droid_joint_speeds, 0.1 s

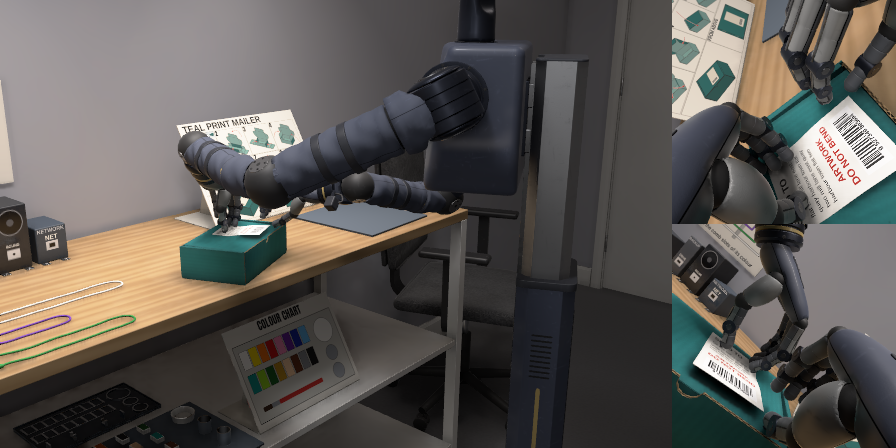R joints 13 24 -53 120 -42 -68 60, 505 -73 958, 64 -5 -77, 77 7 64, 18, tips 15 30 124, 21 63 126, 5 63 125, -12 63 122, -28 66 109. L joints 63 10 -61 60 84 -71 -54, 593 -30 947, 1 -1 -100, 2 100 -1, 29, tips 17 -26 123, 20 -71 125, 4 -69 124, -13 -73 122, -27 -75 109. Torso joints 767. Base. Camera -120 1450 1418, 28 -92 -28, -96 -29 -1

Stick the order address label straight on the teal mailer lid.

[0.04, 0.01, 0.01, -0.06, 0.03, 0.04, 0.03, 0.81, 0.000, 0.000, 0.000, 0.000, 0.000, 0.000, 0.000, 0.000, 0.000, 0.000, 0.000, 0.000, 0.000, 0.000, 0.000, 0.01, 0.00, -0.01, 0.03, -0.01, 0.00, 0.03, 0.65, 0.000, 0.000, 0.000, 0.000, 0.000, 0.000, 0.000, 0.000, 0.000, 0.000, 0.000, 0.000, 0.000, 0.000, 0.000, -0.005, 0.000, 0.000, 0.00]
